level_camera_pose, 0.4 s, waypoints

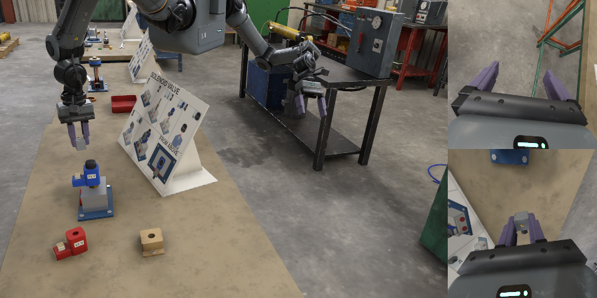R -419 500 1002, -1 100 0, -86 -1 -51, 27. L 363 490 1305, 12 73 -68, -91 -19 -37, 94. Base. Camera 619, 2 45 89, 100 -5 0
R395625501499600500414499449027 L591623576512573432409481463094 B500500500

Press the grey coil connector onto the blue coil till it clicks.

R401618476500600500476499403000 L591622576
